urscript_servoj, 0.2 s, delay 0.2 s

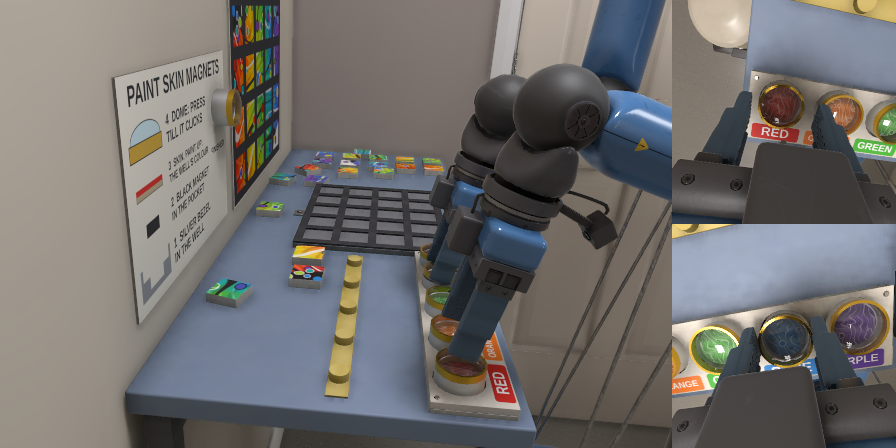R joints -45 4 99 -11 -93 49, 404 45 40, 25 -2 -97, -10 -99 0, 50. L joints 9 -9 118 4 -95 -14, 425 255 70, 25 -2 -97, -10 -99 0, 59. Torso joints 745. Base. Camera 568 732 362, -3 -93 -36, -100 1 4
servoj([-0.7816, 0.0630, 1.7246, -0.1953, -1.6212, 0.8580]) # right
rq_move(120) # right
servoj([0.1537, -0.1528, 2.0530, 0.0624, -1.6583, -0.2430]) # left
rq_move(95) # left
set_torso([0.745])
set_base([0.000, 0.000, 0.0000])

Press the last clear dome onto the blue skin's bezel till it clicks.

servoj([-0.7785, 0.0665, 1.6786, -0.1933, -1.5810, 0.8628]) # right
rq_move(147) # right
servoj([0.1548, -0.1470, 2.0452, 0.0630, -1.6585, -0.2439]) # left
set_base([0.000, 0.000, 0.0004])
